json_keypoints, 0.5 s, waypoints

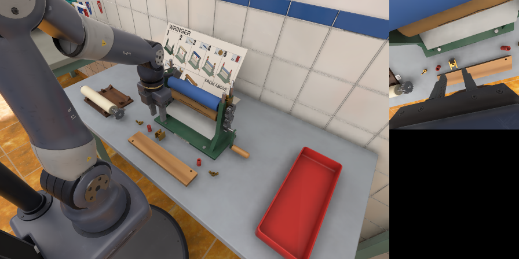R 369 70 126, 1 0 -100, 0 -100 0, 38. Camera 42 -352 607, 54 43 -73, 63 -77 2
{"arm": {"points": [368.2, 70.6, 246.3, 369.5, 99.4, 126.2, 369.3, 41.2, 126.4]}}

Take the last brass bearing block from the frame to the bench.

{"arm": {"points": [400.6, 18.3, 380.0, 401.6, 47.1, 259.9, 401.4, -11.0, 260.0]}}
